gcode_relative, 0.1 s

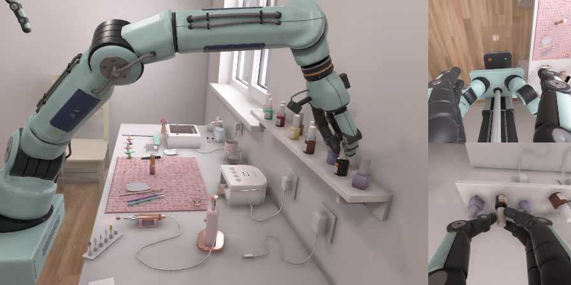R -180 -932 402, 2 -51 -86, 100 -1 3, 11, tips 0 -16 176, 15 17 177, -15 17 178. L 366 -44 587, 0 0 -100, 0 -100 0, 152, tips 0 92 177, 15 -91 178, -15 -91 178. Camera -835 -503 629, 93 -19 -32, -18 -98 7

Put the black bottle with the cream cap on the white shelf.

T1 G91 G1 X0.0 Y0.0 Z0.0 A0.0 B0.0 C0.0 S13.4
T1 M100 (thumb) 0.0 -1.8 -0.1
T1 M100 (index) 0.0 1.8 -0.1
T1 M100 (middle) 0.0 1.9 0.0
